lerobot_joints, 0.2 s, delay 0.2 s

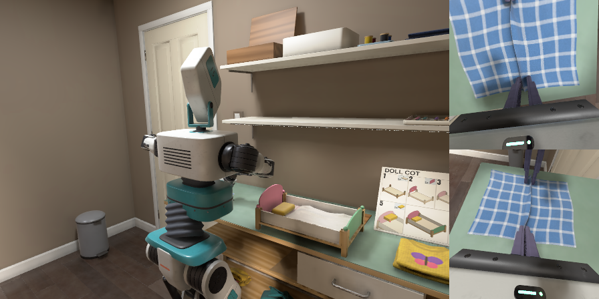R joints 69 -14 -96 54 -89 42 -27, 438 285 18, 1 62 -79, 100 -1 0, 3. L joints 84 73 -105 83 -84 68 -82, 438 480 14, 0 -9 -100, -100 1 0, 15. Torso joints 331. Base. Camera -713 -831 610, 73 66 -18, 66 -75 -4
{"right_j1.pos": 69.5, "right_j2.pos": -14.4, "right_j3.pos": -96.2, "right_j4.pos": 54.2, "right_j5.pos": -89.3, "right_j6.pos": 42.4, "right_j7.pos": -26.8, "right_grip.pos": 2, "left_j1.pos": 83.9, "left_j2.pos": 72.7, "left_j3.pos": -105.2, "left_j4.pos": 82.6, "left_j5.pos": -83.8, "left_j6.pos": 68.2, "left_j7.pos": -82.3, "left_grip.pos": 12, "t1.pos": 331.3, "forward.pos": 0.0, "left.pos": 0.0, "turn_left.pos": 0.0}

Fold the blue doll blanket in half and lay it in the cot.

{"right_j1.pos": 69.2, "right_j2.pos": -14.8, "right_j3.pos": -96.3, "right_j4.pos": 53.5, "right_j5.pos": -89.0, "right_j6.pos": 42.7, "right_j7.pos": -27.3, "right_grip.pos": 4, "left_j1.pos": 83.7, "left_j2.pos": 72.6, "left_j3.pos": -105.2, "left_j4.pos": 82.3, "left_j5.pos": -83.7, "left_j6.pos": 68.1, "left_j7.pos": -82.5, "left_grip.pos": 6, "t1.pos": 330.8, "forward.pos": 0.1, "left.pos": 0.0, "turn_left.pos": 0.0}
